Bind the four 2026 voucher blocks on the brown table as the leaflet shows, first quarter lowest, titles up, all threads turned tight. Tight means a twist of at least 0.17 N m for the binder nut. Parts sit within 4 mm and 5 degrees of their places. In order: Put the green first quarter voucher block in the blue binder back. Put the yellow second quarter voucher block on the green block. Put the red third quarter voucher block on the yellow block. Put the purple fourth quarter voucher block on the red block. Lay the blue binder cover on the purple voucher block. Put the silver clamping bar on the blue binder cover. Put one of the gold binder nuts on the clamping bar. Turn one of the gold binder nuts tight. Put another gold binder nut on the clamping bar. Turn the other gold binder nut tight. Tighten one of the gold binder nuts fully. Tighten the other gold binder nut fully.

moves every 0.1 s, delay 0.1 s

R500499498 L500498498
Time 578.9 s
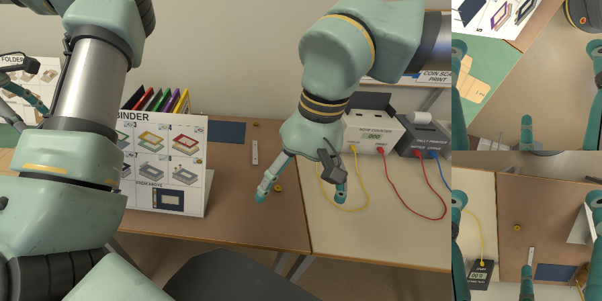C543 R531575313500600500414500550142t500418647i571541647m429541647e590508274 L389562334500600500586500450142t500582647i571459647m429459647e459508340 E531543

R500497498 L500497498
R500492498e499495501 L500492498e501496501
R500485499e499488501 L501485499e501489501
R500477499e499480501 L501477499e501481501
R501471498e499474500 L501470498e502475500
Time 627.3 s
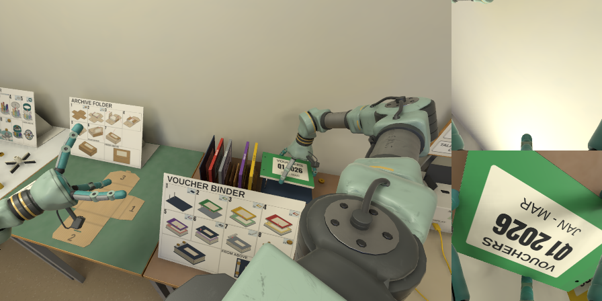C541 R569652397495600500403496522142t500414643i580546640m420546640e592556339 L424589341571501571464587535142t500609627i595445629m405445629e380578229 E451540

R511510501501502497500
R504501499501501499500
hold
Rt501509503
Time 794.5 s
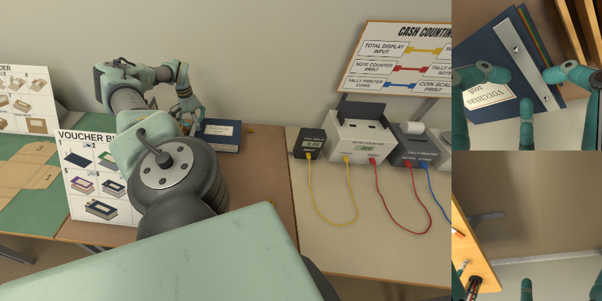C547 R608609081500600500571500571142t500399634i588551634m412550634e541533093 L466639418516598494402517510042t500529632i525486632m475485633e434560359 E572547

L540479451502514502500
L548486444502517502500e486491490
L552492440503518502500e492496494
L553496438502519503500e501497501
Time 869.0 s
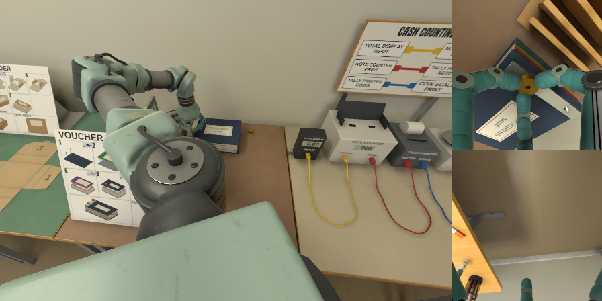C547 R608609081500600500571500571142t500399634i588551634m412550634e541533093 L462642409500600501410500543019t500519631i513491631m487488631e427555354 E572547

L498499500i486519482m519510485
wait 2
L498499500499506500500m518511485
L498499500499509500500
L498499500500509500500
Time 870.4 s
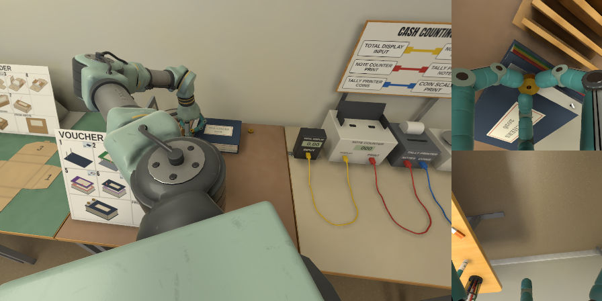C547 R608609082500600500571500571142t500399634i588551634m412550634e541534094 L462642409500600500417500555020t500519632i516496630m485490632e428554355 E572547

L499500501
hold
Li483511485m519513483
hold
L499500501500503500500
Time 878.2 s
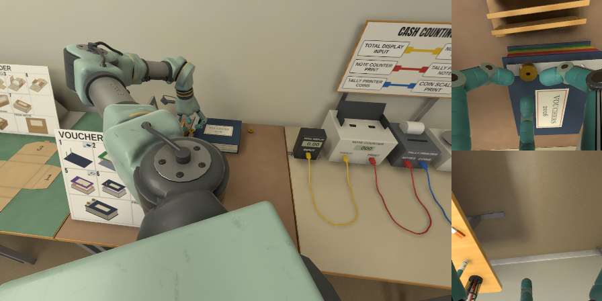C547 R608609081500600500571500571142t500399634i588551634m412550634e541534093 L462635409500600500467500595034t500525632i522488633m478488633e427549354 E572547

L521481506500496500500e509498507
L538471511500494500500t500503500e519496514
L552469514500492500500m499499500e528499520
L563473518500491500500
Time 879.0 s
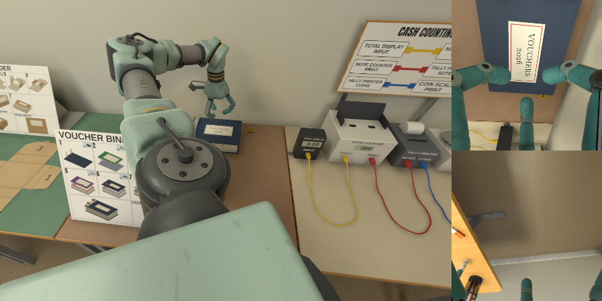C547 R608609081500600500571500571142t500399634i588551634m412550634e541534093 L492624418500600500452500588041t500529632i525486633m475486633e444549365 E572547

L570531520500489500500
L563540518500490499500
L556544516501491499500
L545543513501493499500
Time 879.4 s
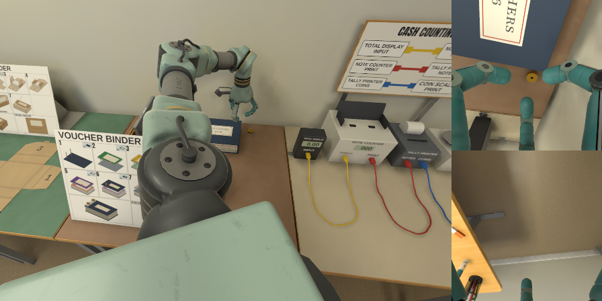C547 R608609081500600500571500571142t500399634i588551634m412550634e541533093 L515634424500600499442501582041t500529632i525486633m475486633e468554373 E572547

L534536509501495500500
L520524505501497500500
hold
hold
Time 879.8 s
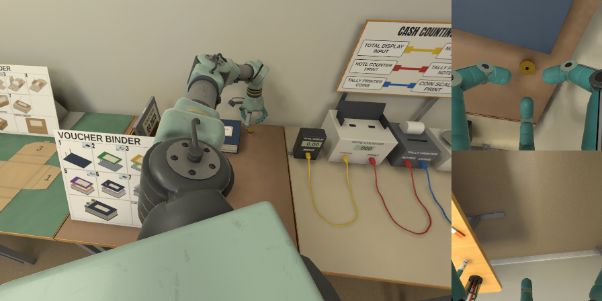C547 R608609081500600500571500571142t500399634i588551634m412550634e540533093 L525646427500600500438500578041t500529632i525486633m475486633e486562374 E572547

hold
hold
hold
L500509500t500498500i498501499m502501499
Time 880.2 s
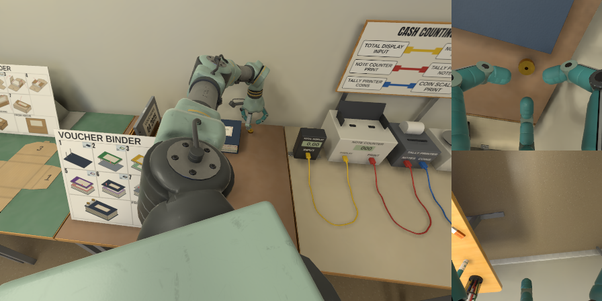C547 R608609081500600500571500571142t500399634i588551634m412550634e541533093 L526646428500600500437500578041t500529632i525486633m475486633e487563374 E572547

L500519500t500494498i493504497m507504497
L500526500t500497499i497502499m503502499
L499526500t500494498i493504497m507504497
L499523499t500501502i502499502m498499502
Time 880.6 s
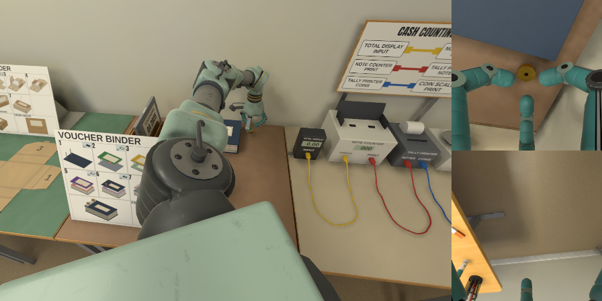C547 R608609081500600500571500571142t500399634i588551634m412550634e541533093 L526652428500600500437500578032t500525631i520488631m480488631e489566374 E572547

L499519499
L499512499t500503501
hold
hold
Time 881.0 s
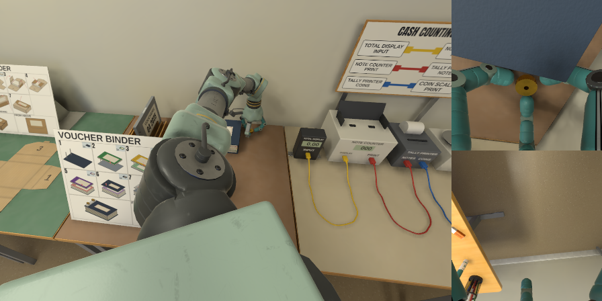C547 R608609081500600500571500571142t500399634i588551634m412550634e541533093 L526658428500600500437500578035t500526633i522487633m478488633e493571372 E572547

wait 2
Lt500494501i496503500m505503500
hold
Lt500495500i495503500
Lt500501499i499500499m501500499
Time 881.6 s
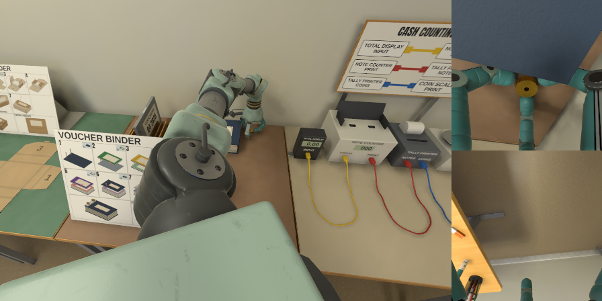C547 R608609081500600500571500571142t500399634i588551634m412550634e541533093 L526659428500600500437500578028t500522633i520489633m481489633e493571372 E572547

Lt500497497i494503496m506503496
Lt500499500i498501500m502501500
Lt500498499i495503498m505503498
Lt500493496i489506493m510506493
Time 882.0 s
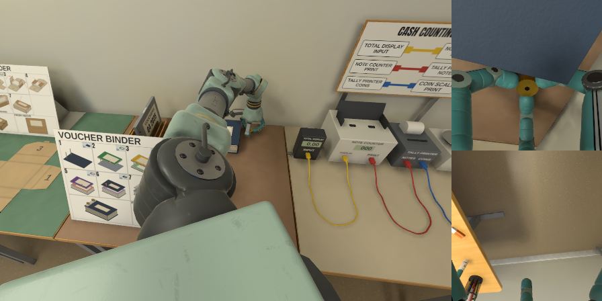C547 R608609081500600500571500571142t500399634i588551634m412550634e541533093 L526659428500600500437500578022t500520631i516491631m484491631e493571372 E572547

Lt500490494i485509489m515509489
Lt500492495i488507492m512507492
Lt500494496i491505494m509505494
Lt500495497i492504496m508504496
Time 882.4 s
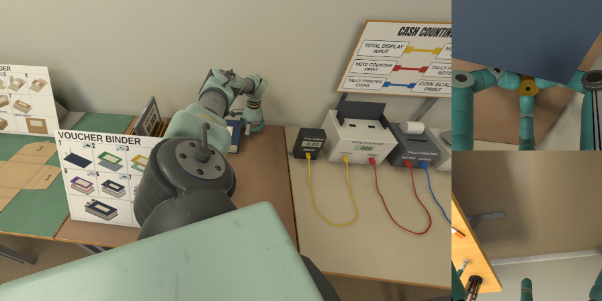C547 R608609081500600500571500571142t500399634i588551634m412550634e541533093 L526659428500600500437500578019t500519631i515492631m486492631e493571372 E572547

Li493503496m506503496
Lt500496498i494502497m506503497
L499497500t500497498i495502497m504502497
L499486500i496502498
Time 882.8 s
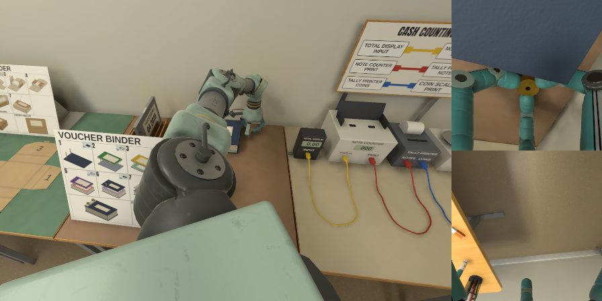C547 R608609081500600500571500571142t500399634i588551634m412550634e541533093 L526659428500600500437500578019t500519631i515492631m485492631e493571372 E572547

L498473500500498500500t500498499m504502498
L490457500500491500500
L480447500500482500500t500497499
L465442500500468500500
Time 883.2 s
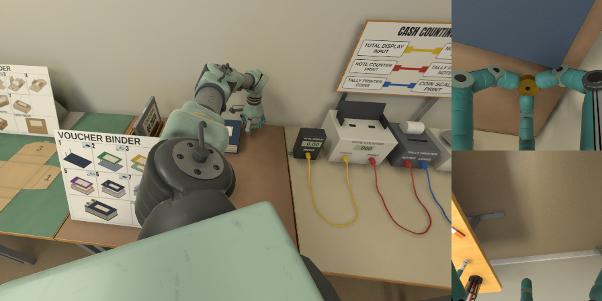C547 R608609081500600500571500571142t500399634i588551634m412550634e540533093 L525652428500600500436500576020t500520631i515492631m485492631e489566373 E572547

L452442500500456500500
L442447500500445500500
L436454501499439499500
L433465501499436499500
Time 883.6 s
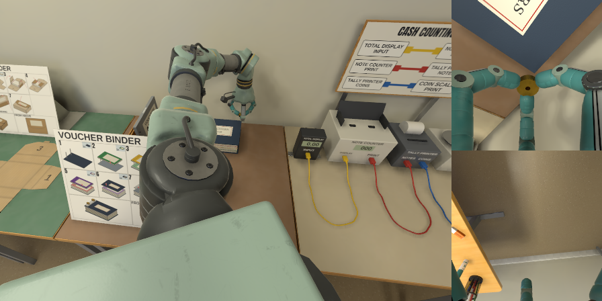C547 R608609081500600500571500571142t500399634i588551634m412550634e541533093 L512634428500600501409499542020t500520632i515492631m485492631e471556374 E572547

L432475502500434500500m504502498
Re501500500 L432488501500434500500i496502498e458494487
L432499501500434500500t500498499
L433513501500436500500
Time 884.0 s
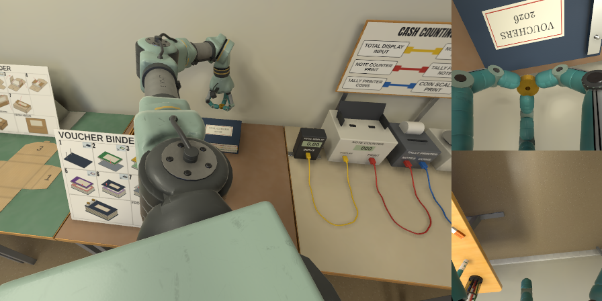C547 R608609081500600500571500571142t500399634i588551634m412550634e541533093 L491625429500600501404500471020t500520632i515492631m485492632e455551370 E572547

L436522501499439500500
L447527501500449500500
L459526501500460500500
L475518500500476500500
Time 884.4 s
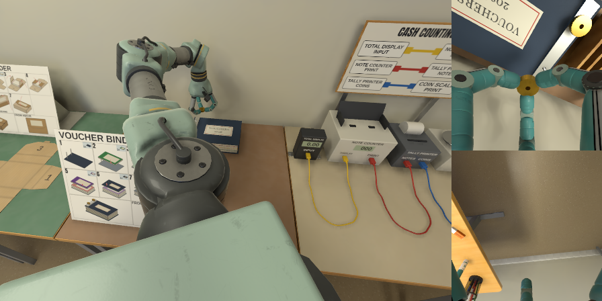C547 R608609081500600500571500571142t500399634i588551634m412550634e541534093 L470631429500600500445500416020t500520632i515492632m485492632e447551366 E572547

L487509500500488500500
hold
hold
hold
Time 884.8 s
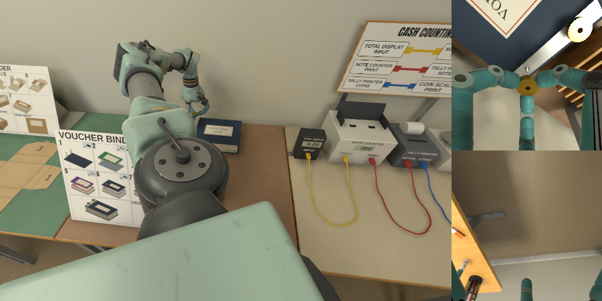C547 R608609081500600500571500571142t500399634i588551634m412550634e541534093 L464636429500600500464499407020t500520632i515492632m485492632e446552366 E572547

L500504499501492500500
L500509499501484500500
L500510500501482500500
L500507500500486500500
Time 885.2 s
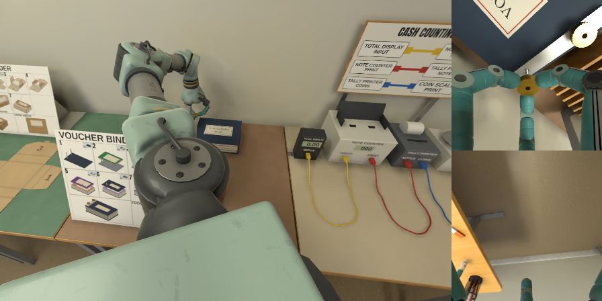C547 R608609081500600500571500571142t500399634i588551634m412550634e541534093 L464637429500600500474500403020t500520632i515492632m485492632e446552366 E572547

L499503500500491500500e500507499
L498501500500493499500e495513496
L497502499501494499500e490522495
L499503499501494499500e492523496
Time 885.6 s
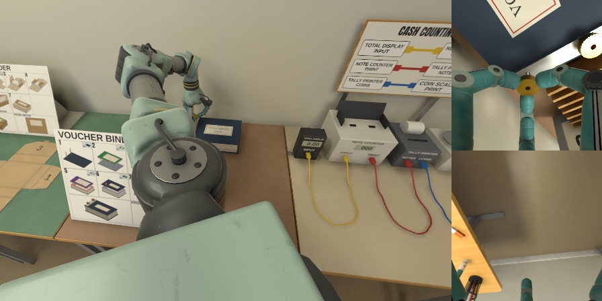C547 R608609081500600500571500571142t500399634i588551634m412550634e541533093 L464638429500600500485500401020t500520632i515492632m485492632e446554366 E572547

L501504499
L501504499
L501503500
L500503499i497502497m503503498e501505501
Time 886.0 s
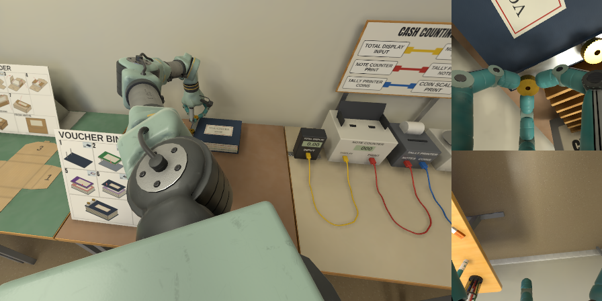C547 R608609081500600500571500571142t500399634i588551634m412550634e541533093 L464640429500600501489501401020t500520632i515492632m485492632e445560365 E572547

L500503499e502504502
L499502499e501504501
Lt500497498i496503498m505503497e501501501
L499499499500500500500t500497498i495503498
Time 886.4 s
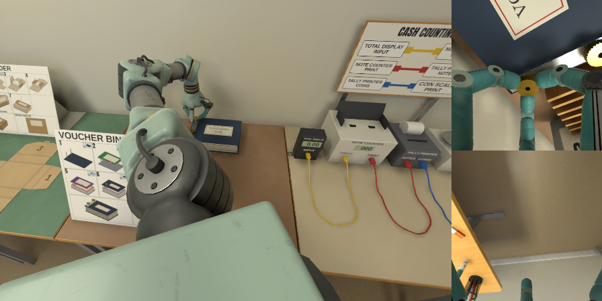C547 R608609081500600500571500571142t500399634i588551634m412550634e541534093 L464642429500600501489501401021t500520632i515492631m484492632e445561365 E572547

L499499499t500498499i498502499m504502498
hold
Li497502498
L499499499500502500500
L500499499500519500500
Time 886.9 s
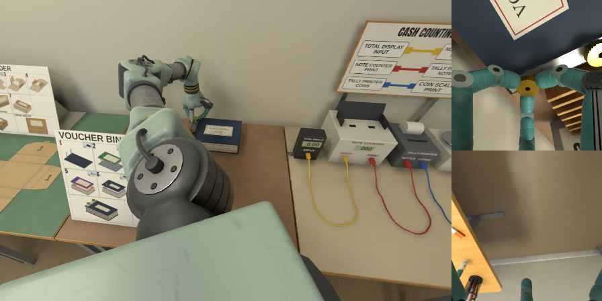C547 R608610081500600500571500571142t500399634i588551634m412550634e541534093 L464642429500600501489501401021t500519631i515492631m484492632e445561365 E572547

L500499499500542500500e501499501
L500499499500561500500
L500499499500571500500m504503497
L500499499500573501500m505503497e502499502
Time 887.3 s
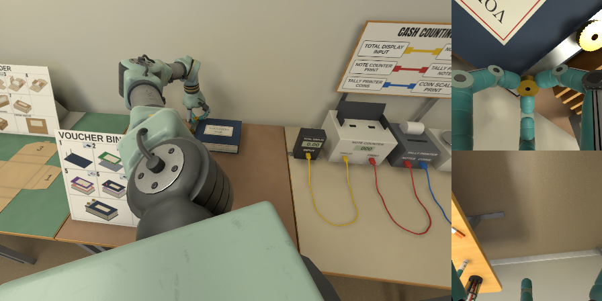C547 R608609081500600500571500571142t500399634i588551634m412550634e541534093 L464642429500600501455501410020t500519631i515492631m484492632e445561365 E572547

L501499499500574501500t500497498i496503497m506503496
L500499499500574501500i495503497
L500499499500575500500t500496498
L500499498500575500500i495503497m507503496e499499500
